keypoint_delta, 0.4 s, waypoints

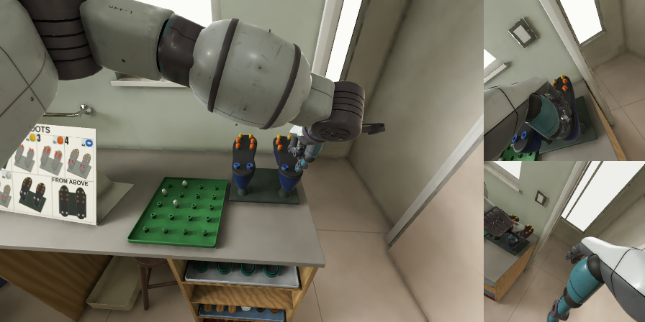R 449 44 202, 0 100 0, 5 0 100, 119, tips 21 -14 152, 30 130 154, 6 130 155. L 173 340 457, -2 100 8, 12 8 -99, 0, tips 18 -44 152, 34 -70 155, 9 -54 83. Base. Head 3 36. Camera 514, 0 59 81, 100 0 0

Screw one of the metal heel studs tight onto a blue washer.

R501501501500499501500500500t500500500i500500500 L499500502504500495502499504t512472489i495524489m500499496 B500500500
